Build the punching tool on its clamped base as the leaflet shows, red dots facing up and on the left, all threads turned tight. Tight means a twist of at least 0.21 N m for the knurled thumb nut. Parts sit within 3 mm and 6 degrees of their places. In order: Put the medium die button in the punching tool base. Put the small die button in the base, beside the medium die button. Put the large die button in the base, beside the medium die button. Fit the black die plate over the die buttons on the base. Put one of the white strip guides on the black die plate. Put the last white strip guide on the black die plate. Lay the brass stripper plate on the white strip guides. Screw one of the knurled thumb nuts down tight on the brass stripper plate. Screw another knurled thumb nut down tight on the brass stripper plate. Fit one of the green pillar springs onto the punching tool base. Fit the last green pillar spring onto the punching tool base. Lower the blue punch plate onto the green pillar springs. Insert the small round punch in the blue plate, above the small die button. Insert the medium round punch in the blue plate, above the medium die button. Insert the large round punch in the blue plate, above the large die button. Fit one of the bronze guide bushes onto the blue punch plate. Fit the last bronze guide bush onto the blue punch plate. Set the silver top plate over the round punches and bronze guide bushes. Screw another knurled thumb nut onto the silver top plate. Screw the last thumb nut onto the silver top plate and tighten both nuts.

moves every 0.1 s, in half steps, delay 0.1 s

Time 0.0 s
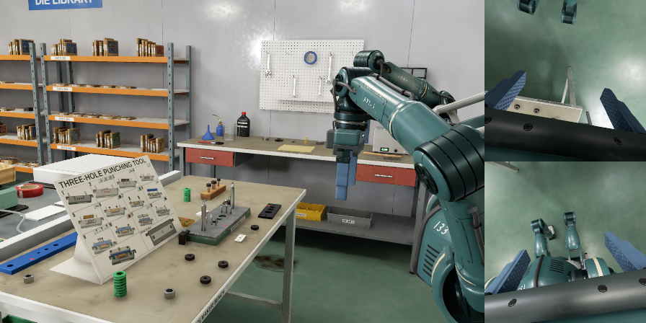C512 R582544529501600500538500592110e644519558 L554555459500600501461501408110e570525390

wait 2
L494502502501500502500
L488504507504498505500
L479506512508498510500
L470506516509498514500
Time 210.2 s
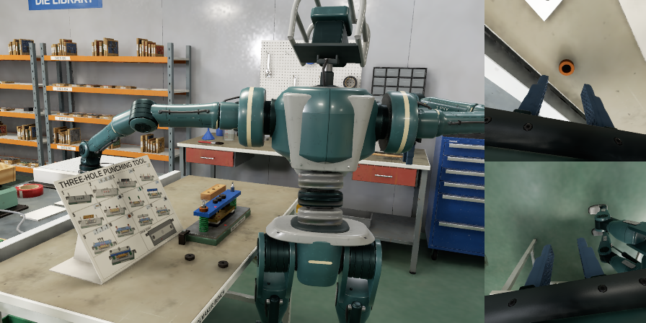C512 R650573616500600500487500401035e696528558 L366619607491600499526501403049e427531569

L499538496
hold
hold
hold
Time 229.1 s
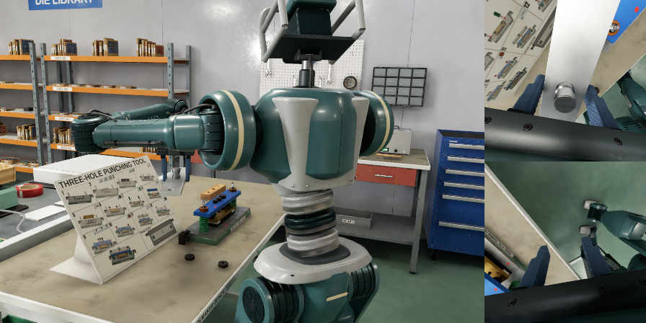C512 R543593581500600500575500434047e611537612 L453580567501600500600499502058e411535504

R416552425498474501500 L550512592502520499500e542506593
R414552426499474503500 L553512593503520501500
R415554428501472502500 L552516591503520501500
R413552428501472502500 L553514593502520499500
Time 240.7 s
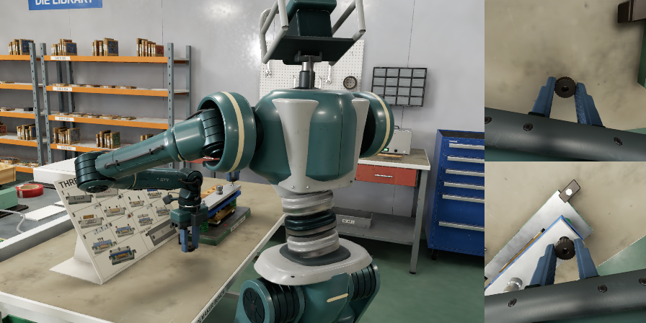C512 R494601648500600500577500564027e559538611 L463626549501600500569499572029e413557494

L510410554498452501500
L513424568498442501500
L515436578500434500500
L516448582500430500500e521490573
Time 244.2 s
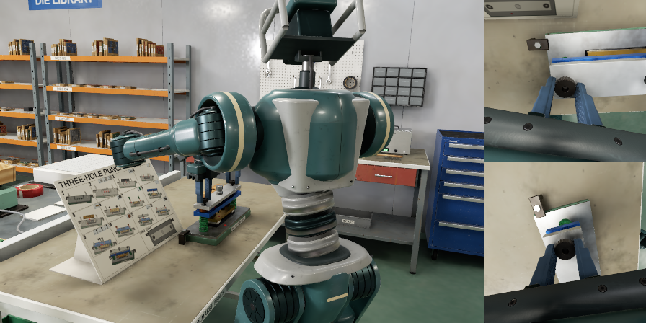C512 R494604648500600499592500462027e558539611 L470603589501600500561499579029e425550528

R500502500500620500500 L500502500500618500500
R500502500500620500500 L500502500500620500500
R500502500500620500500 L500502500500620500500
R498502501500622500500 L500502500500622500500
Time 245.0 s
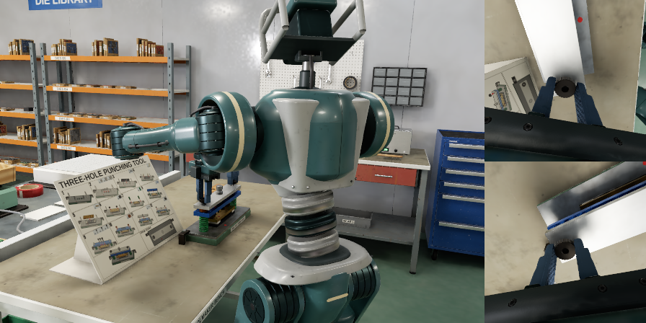C512 R494604648500600499437499422027e558540611 L470603589500600500560500420029e424545529

R500502500500620500500 L500502500499618498500
R500502500500622500500 L500502500500620500500
R500502500500622500500 L500502500500622500500
R500502500500620500500 L500502500500620500500
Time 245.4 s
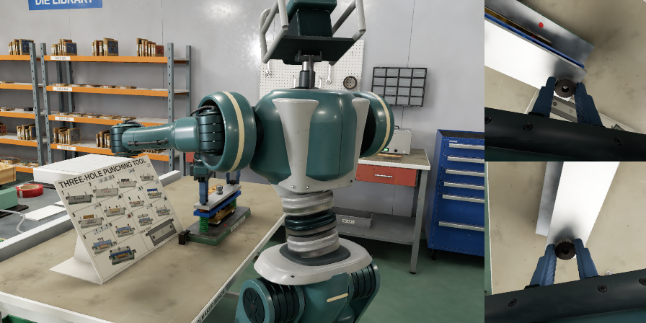C512 R494604648500600500400500497027e559540611 L470603589500600500479500402029e424543530

R500502500500620500500 L500502500500620500500
R500502500500622500500 L500502500499620498500
R500502500500622500500 L500502500499622498500
R500502500500620500500 L500502500500620500500
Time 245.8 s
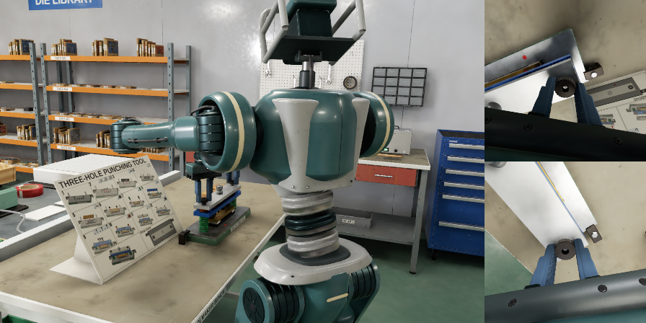C512 R494604648500600500433500575027e558540611 L470603589501600500412501453029e423541530

R500502500500620500500 L500502500500620500500
R500502500500614500500 L500502500500612500500
R500502500500572500500 L500502500500572500500
hold
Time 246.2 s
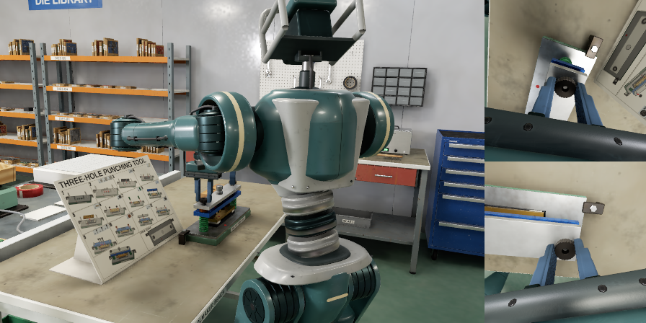C512 R494604648500600500512500599027e558541611 L470603589500600500406500535029e423539530

R500502500500504500500
L500502500500500500500
hold
R500504500500492500511 L500504500500492500510
R500502500500454500500 L500504500500454500509e500500500
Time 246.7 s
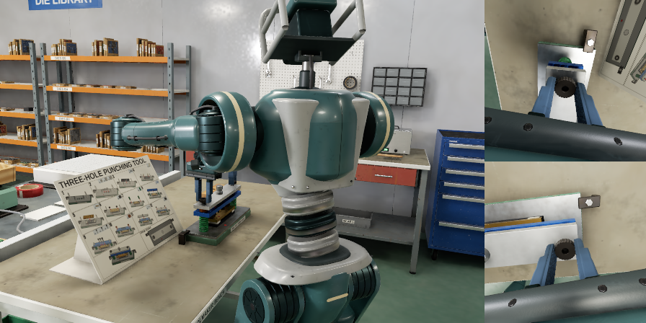C512 R494604648500600500524500597027e558541611 L470603589500600500412500547029e423539530

R500500500500412500500 L500502500500410500500
R500498500501388502500 L501498502500388500500
R500500500501384502500 L500498500500386500500
R500500500500384500500 L500498500500386500500
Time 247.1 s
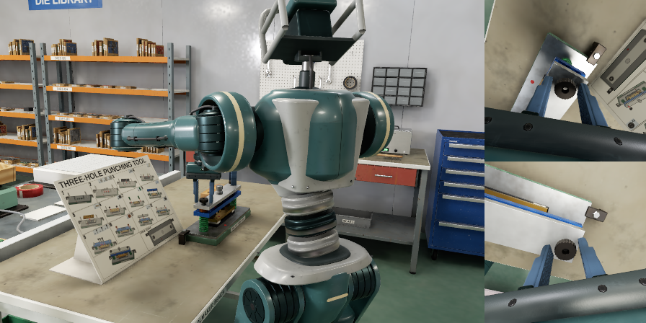C512 R494604648500600500472500596038e559541611 L470603588501600500400501496038e423540530

R500498500500384500500 L500500500500386500500
R500498500500386500500 L500500500500386500500
R501500502500384500500 L500500500500384500500e500502500
R501500502502386499500 L500500500500386500500
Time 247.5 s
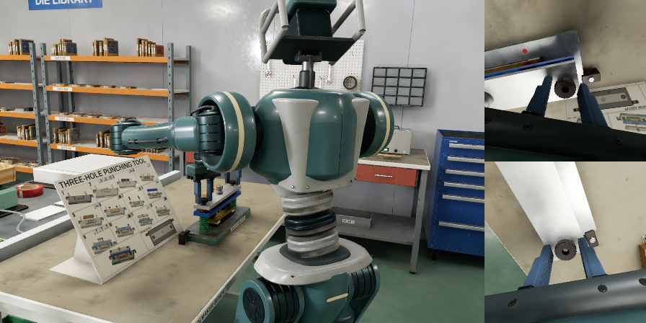C512 R494604648499600499410500543038e559541611 L470603588501600500436501423038e424542530

R500500500502384499500 L500500500501386502500
R500500500500386500500 L500500500500386500500
R500500500500384500500 L500500500500386500500
R498500501500384500500 L500500500500384500500
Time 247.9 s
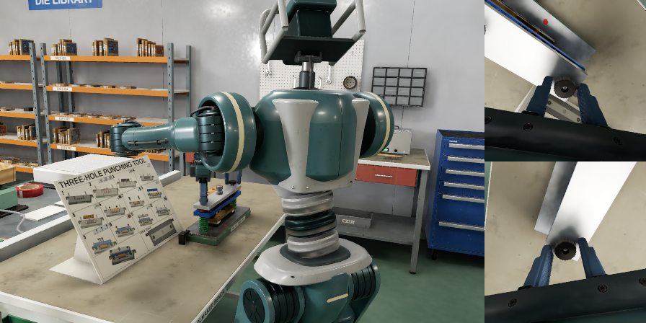C512 R494604648500600500407500463038e559540611 L471603588501600500513500401038e424543530

R500500500500384500500 L500500500500386500500
R500500500500384500500 L501500502500386500500
R500500500500384500500 L500502500498386501500
R500500500500386500500 L500500500498386501500
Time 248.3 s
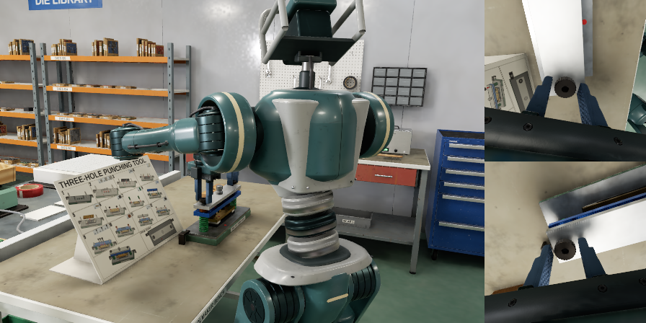C512 R494604648500600500466500406038e559540611 L470603589501600500582499443038e424545529

R500500500500384500500 L500500500501384502500
R500500500500384500500 L500500500501384502500
R500500500500384500500 L502500499500384500500e502506499
R500500500500384500500 L500500500500384500500
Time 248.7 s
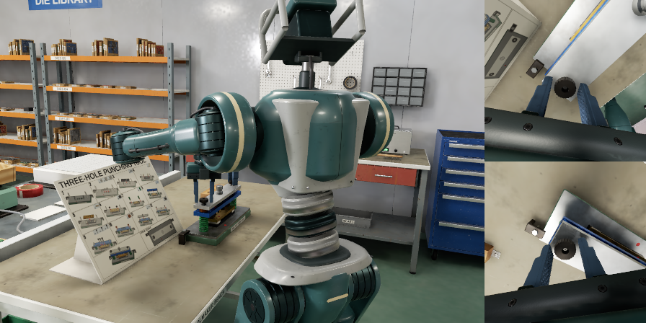C512 R494604648500600500547500412038e559540611 L470603588501600500598499522038e424548529

R500500500500384500500 L500500500500384500500
R500502500500384500500 L500500500500386500500
R500500500500384500500 L500500500500386500500
R500500500500384500500 L500500500498386501500
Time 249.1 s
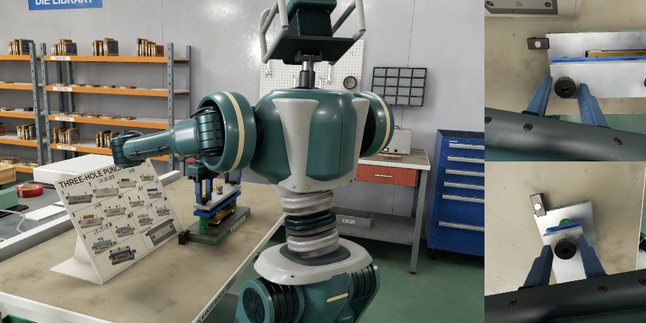C512 R494604648499600500597501475038e559540611 L470603589501600500550499587038e425550528

R500500500500384500500 L500502500498386501500
R500500500502384499500 L500500500501386502500
R500500500502390499500 L500500500501392502500
R500500500500432500500 L500500500500432500500
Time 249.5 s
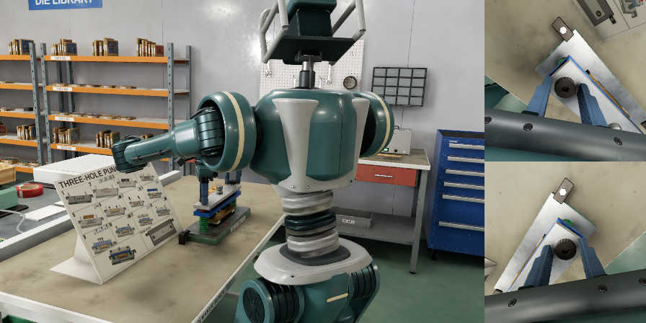C512 R494604648499600500583501556038e559539611 L470603588501600500469500595038e426554528

L500500500500472500500
R500500500500496500500
L500500500500500500500
hold
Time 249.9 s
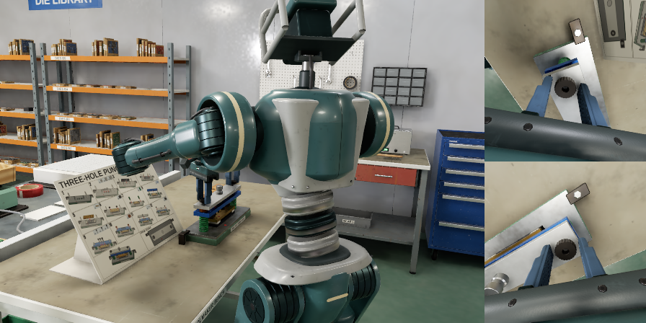C512 R494604648499600500562501579038e559539611 L470603589500600500442500581038e426555528

hold
hold
hold
L501500502
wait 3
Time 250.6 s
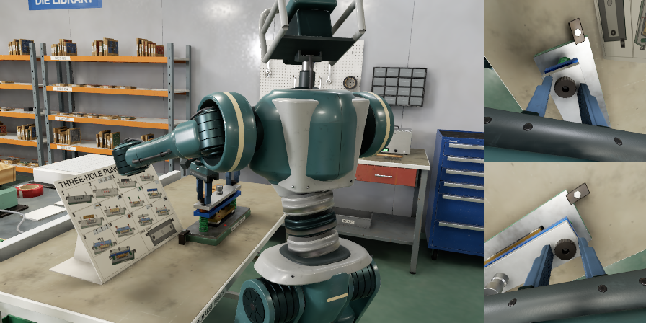C512 R494604648499600500562501578038e559539611 L471603589501600500442500581038e426555528

R500500500500546500462 L500500500500546500462
R500502500500594500500 L500500500500592500500
R500502500500614500500 L500500500500612500500
R500502500498616501500 L500500500500614500500
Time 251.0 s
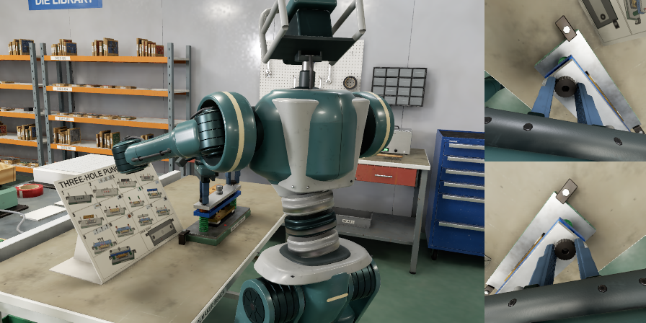C512 R494604648499600500589501546027e559539611 L471603589501600500480500598029e426554528

R500502500498616501500 L498502501500616500500
R500502500498614501500 L498502501500616500500
R500502500498616501500 L499502503500614500500
R500502500500616500500 L499502503500614500500
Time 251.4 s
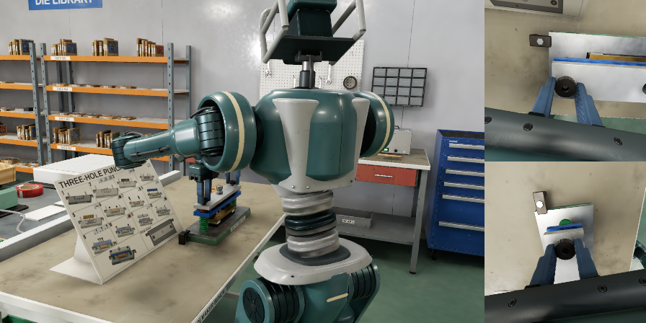C512 R494604648500600500594500465027e558540611 L471603588500600500560500580029e425551528

R500502500500614500500 L499502503500614500500
R500502500498614501500 L499502503500614500500
R500502500498616501500 L501502504499614498500
R500502500500616500500 L501502504499614498500
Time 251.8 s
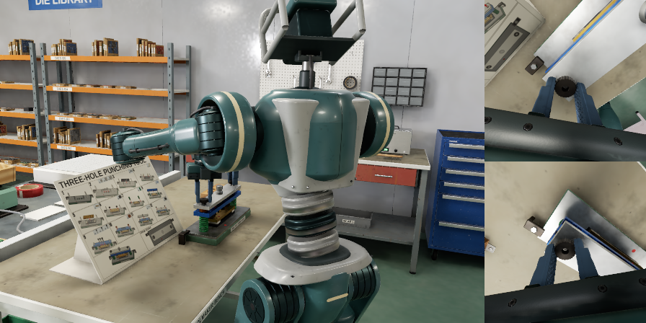C512 R494604648500600500537500407027e558540611 L470603588500600500599500511029e424548529

R500502500500616500500 L501502504500616500500
R500502500501616502500 L501502504501616497500
R500502500501616502500 L503502503501616497500
R500502500500614500500 L503502503501614497500
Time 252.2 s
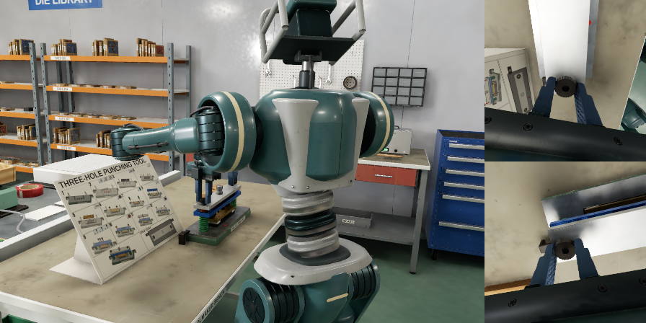C512 R494604648500600500455500411027e558540611 L470603588500600500575500434029e424545529

R500502500500614500500 L503502503499614498500
R500502500501616502500 L505502502499616498500
R500502500500616500500 L505502502499616498500
R500502500498616501500 L504502500499614498500
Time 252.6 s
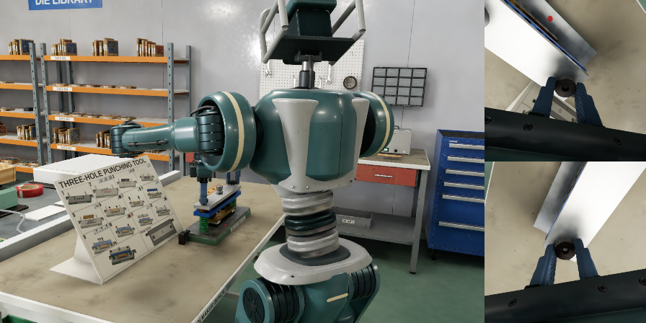C512 R494604648500600500404500473027e558540611 L470603589500600500502500400029e424543530

R500502500501616502500 L504502500499616498500
R500502500500616500500 L504502500499616498500
R500502500498616501500 L504502499499616498500
R500502500500616500500 L504502499497614499500
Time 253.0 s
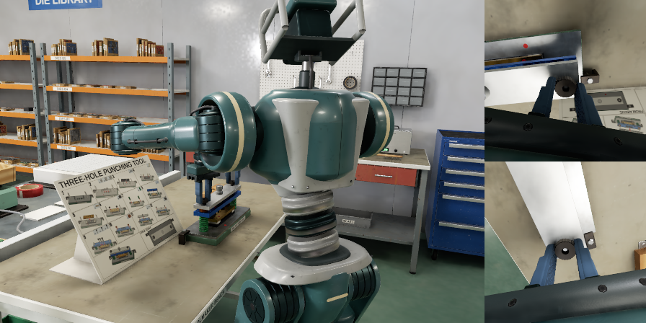C512 R494604648500600500415500553027e558541611 L470603589500600501428501431029e424542530

R500502500500618500500 L504502499497616499500
R500502500501616502500 L504502499499614498500
R500502500500614500500 L503502497499614498500
R500502500500608500500 L501502497499608498500
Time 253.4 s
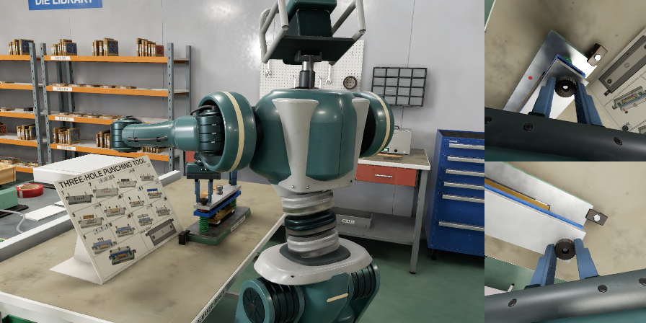C512 R494604648500600500483500598027e558541611 L470603589500600501400500506029e424540530

R500502500501570502500 L501502497497570499500
R500502500500526500500 L501502497498526501500
hold
hold
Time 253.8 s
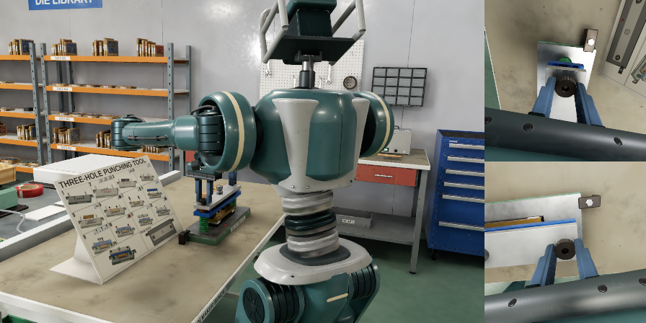C512 R494604648500600500524500597027e558541611 L471603589500600500412500547029e424539531

R500502500500452500511 L499502498500454500510e501496502
R500502500500406500500 L499502498500408500509
R500500500500386500500 L501502497500386500500
R500498500500384500500 L500500500500384500500
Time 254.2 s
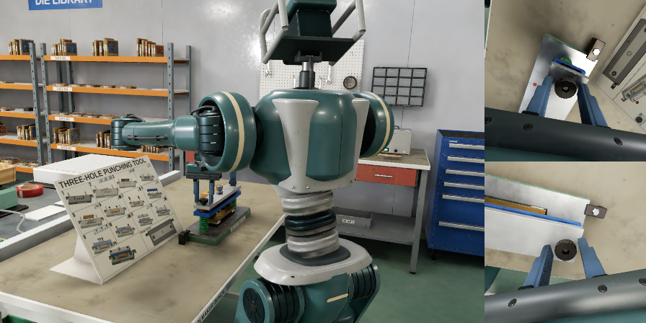C512 R494605648500600500482500598038e558542611 L471604589500600500400500507038e424539530

R500500500500384500500 L500500500500384500500
R501500502500384500500 L498498501500384500500
R500500500500384500500 L500500500500384500500
R500498500501384502500 L500500500500384500500
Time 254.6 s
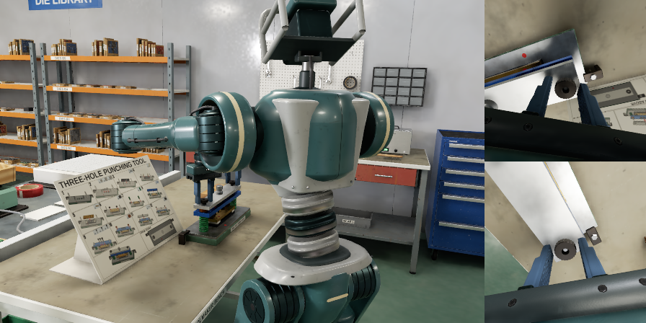C512 R494604648500600499421500561038e558541611 L471604589500600500421500438038e424541530

R500500500501384502500 L500500500500386500500
R501500502500384500500 L500500500500386500500
R498500501500384500500 L500500500500386500500
R498498501500384500500 L500500500500386500500e499502498
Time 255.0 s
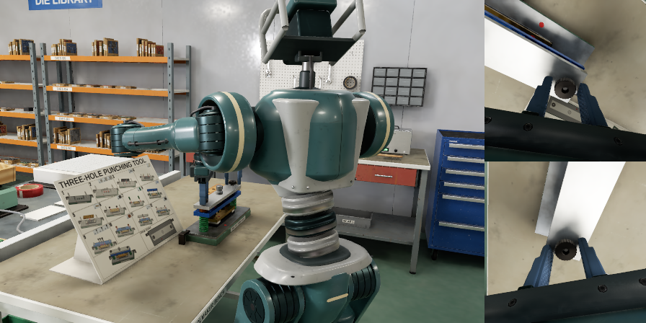C512 R494604648500600499404499472038e559541611 L471604589501600500503500400038e424543530

R500500500502384499500 L500500500501386502500
R500500500502384499500 L501500502501384502500
R500500500500384500500 L502500499500384500500
R500500500500384500500 L500500500500384500500
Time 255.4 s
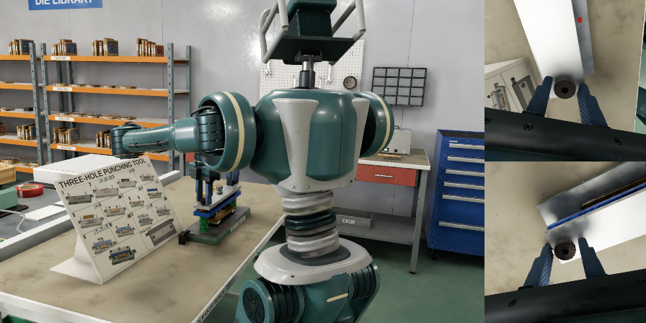C512 R494604648500600500447500415038e558540611 L471604589500600500568500427038e424544530

R500500500500384500500 L500502500500384500500
R500500500500384500500 L500500500500386500500
R500500500500384500500 L500500500500386500500
R500500500500384500500 L500500500500384500500
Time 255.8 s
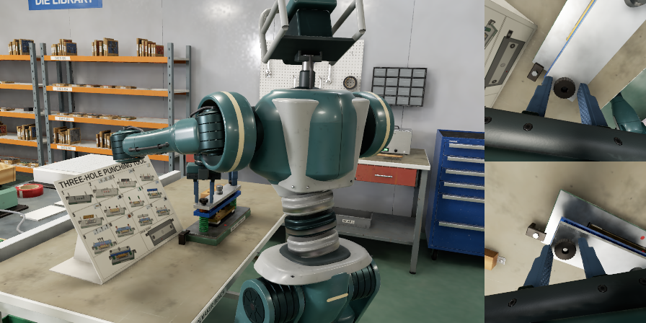C512 R494604648500600500538500407038e558540611 L471604589501600500599499512038e424547529

R500500500500384500500 L500500500500386500500
R500500500500384500500 L500500500498386501500
R500500500500384500500 L500500500498386501500e503506501
R500500500500386500500 L500500500501386502500
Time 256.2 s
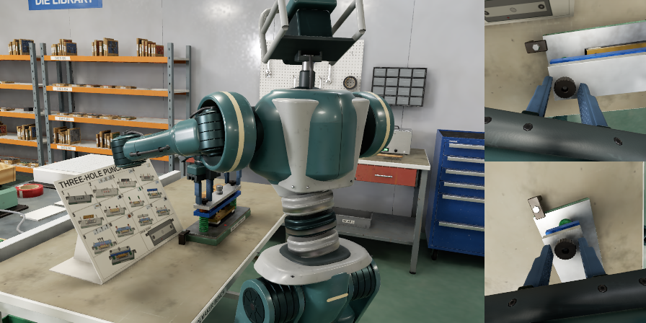C512 R494604648499600500594501467038e559540611 L471604589501600500558499581038e425550528

R500500500500386500500 L500500500501386502500
R500500500500386500500 L500500500500386500500
R500500500502386499500 L500500500500386500500
R500502500502392499500 L500500500500392500500
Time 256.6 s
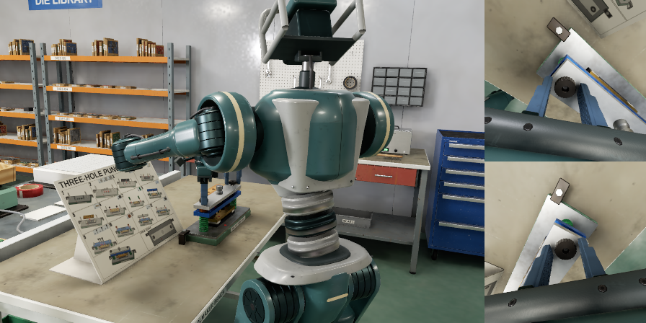C512 R494604648499600499588501547038e559540611 L471604589501600500480500598038e425552528

R503500501499430498500 L500500500500430500500
R500500500499472498500 L501500502
R500500500
hold
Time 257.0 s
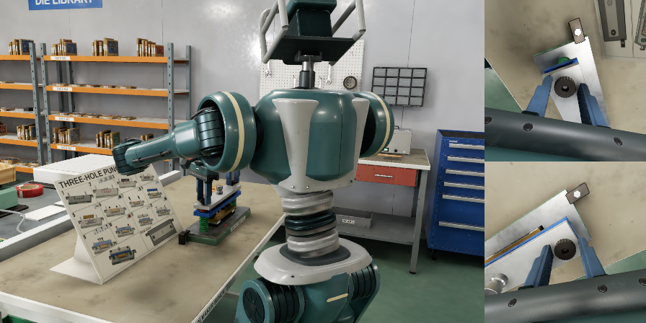C512 R494604648500600500562500579038e558540611 L471604589501600500442500581038e426555528

R500500500500508500462 L499500498500508500462
R500500500500546500500 L500500500500546500500
R500500500500588500500 L500500500500588500500
R500500500500612500500 L500500500500610500500
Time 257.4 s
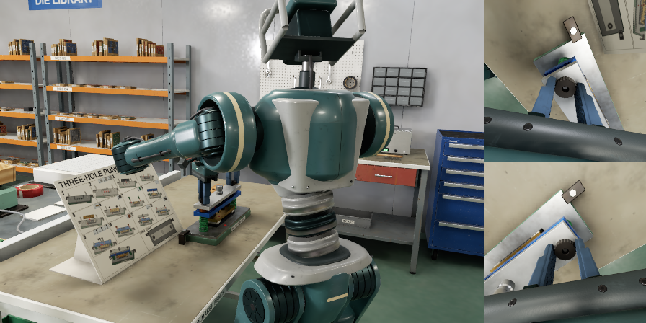C512 R494604648500600500577500564029e558540611 L471604589501600500461500592028e426554528

R500500500500616500500 L500500500500614500500
R500500500500616500500 L500500500500614500500
R500500500500618500500 L500500500500616500500
R500500500501616502500 L501500502500616500500
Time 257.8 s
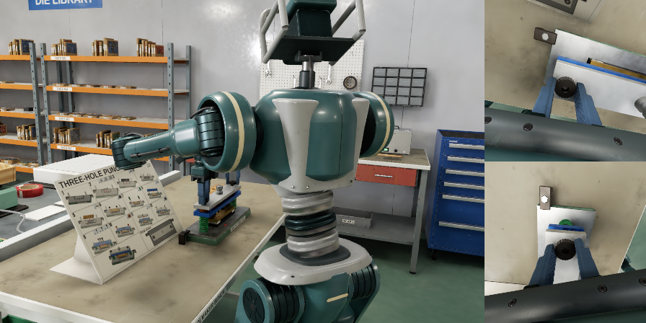C512 R494604648500600500599500486028e558540611 L471604588501600500541500591028e425551528

R500502500501616502500 L501500502500616500500
R500502500500616500500 L501500502500614500500
R499502498498614501500 L501500502500614500500
R500502500501616502500 L501500502500616500500
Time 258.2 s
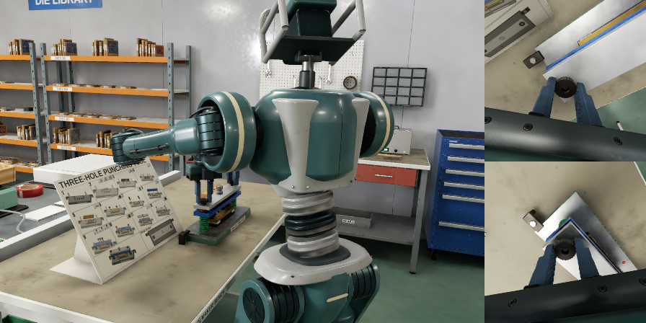C512 R494604648500600500555500416028e558540611 L470604588500600500595500531028e424548529

R500502500500616500500 L501500502499614498500
R500502500500616500500 L501502502499614498500
R500502500500616500500 L503502501500614500500
R500502500500616500500 L503502501499614498500
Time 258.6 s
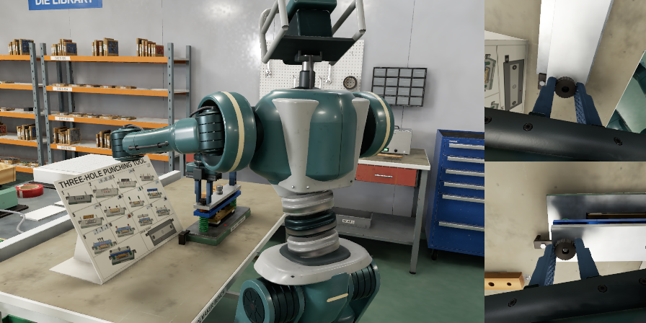C512 R494604648500600500476500403028e558540611 L470604588500600500587500451028e424546529

R500502500500616500500 L503502501499616498500
R500502500501616502500 L503502501499616498500
R500502500501616502500 L503502501499616498500
R500502500498616501500 L503502501499616498500
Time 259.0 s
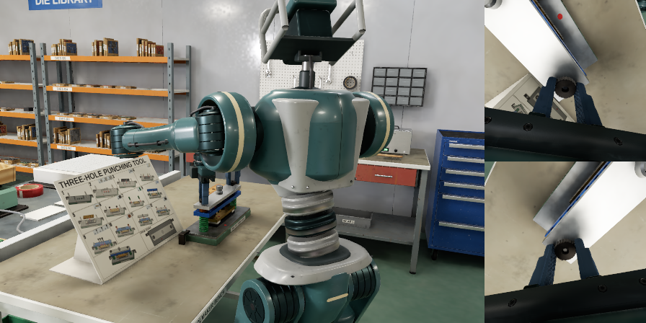C512 R494604648500600500412500453028e559541611 L470604589500600500523500403028e424544530

R500502500498618501500 L503502501499616498500
R500502500498616501500 L503502501499614498500
R500502500500616500500 L502502499499614498500
R500502500500616500500 L502502499499616498500
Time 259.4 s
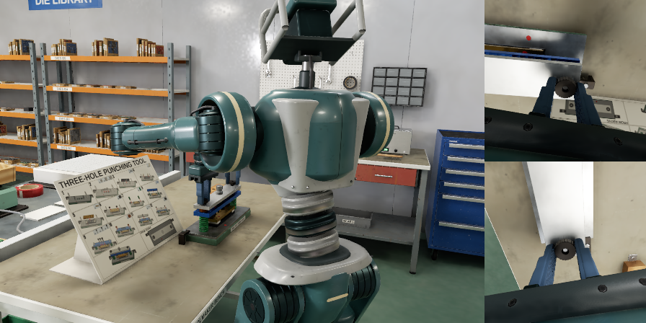C512 R494604648500600500406500535028e558541611 L470604589500600500444500417028e424542530

R500502500500616500500 L502502499500616500500
R500502500500614500500 L502502499500614500500
R500502500500616500500 L502502499499616498500
R500502500500616500500 L502502499499614498500
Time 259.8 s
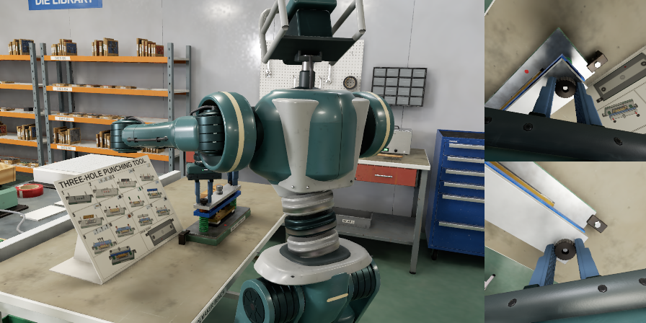C512 R494605648500600500463500593028e558541611 L470604589500600500401500486028e424540530

R500502500500610500500 L502502499500608500500
R500502500500568500500 L502502499500568500500
R500502500500526500500 L502502499500526500500
hold
